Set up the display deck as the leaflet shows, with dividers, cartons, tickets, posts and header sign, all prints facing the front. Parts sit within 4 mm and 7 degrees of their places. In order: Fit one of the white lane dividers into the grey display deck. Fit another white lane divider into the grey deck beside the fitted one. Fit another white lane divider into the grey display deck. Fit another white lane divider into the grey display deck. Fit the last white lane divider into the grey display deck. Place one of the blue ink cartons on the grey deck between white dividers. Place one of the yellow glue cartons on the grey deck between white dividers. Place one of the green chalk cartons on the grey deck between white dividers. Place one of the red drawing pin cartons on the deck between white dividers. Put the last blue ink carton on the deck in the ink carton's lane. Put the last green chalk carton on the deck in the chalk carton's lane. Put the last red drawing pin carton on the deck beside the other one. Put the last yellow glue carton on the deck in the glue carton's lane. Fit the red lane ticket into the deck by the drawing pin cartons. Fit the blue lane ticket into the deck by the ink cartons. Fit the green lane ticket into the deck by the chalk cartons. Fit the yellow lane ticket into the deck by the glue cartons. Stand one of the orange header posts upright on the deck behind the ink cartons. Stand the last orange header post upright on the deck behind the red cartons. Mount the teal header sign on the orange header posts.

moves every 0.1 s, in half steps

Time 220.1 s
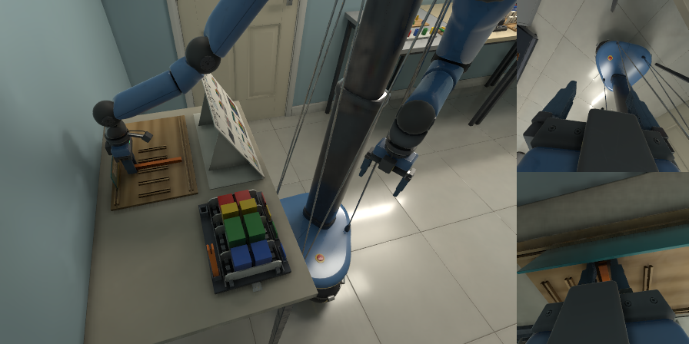C549 R399686408500600499472500596028e468596436 L594654372500600500425500566093e641594437

R500500500
hold
hold
hold
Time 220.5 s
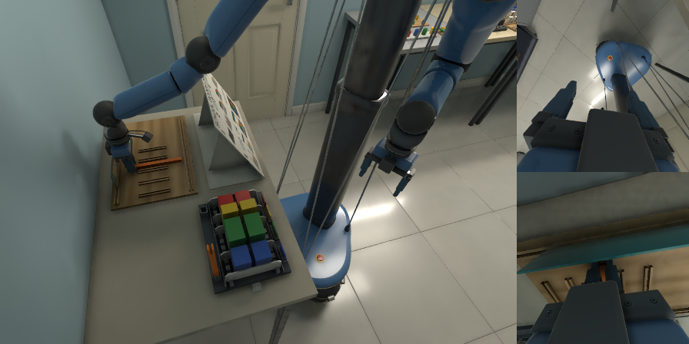C549 R399686408500600500472500596013e468596436 L594654372500600500425500566093e641594437

R500480500
R500458497
R501432484499502506500
R502412472497504510500
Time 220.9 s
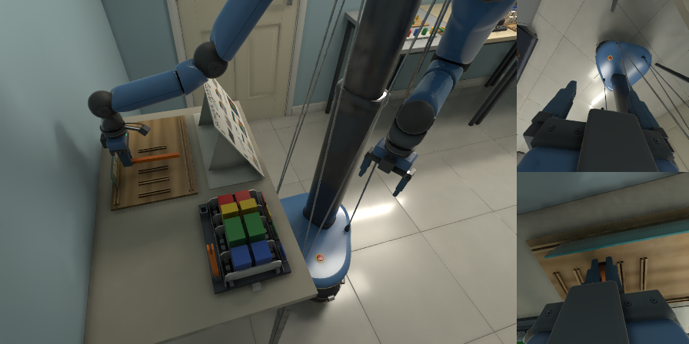C549 R399675406497600499473500596013e472600437 L594654373500600500425500566093e641594437

R502404459496506515500
R506400447494506519500
R511402440493506525500
R516404437491506529500
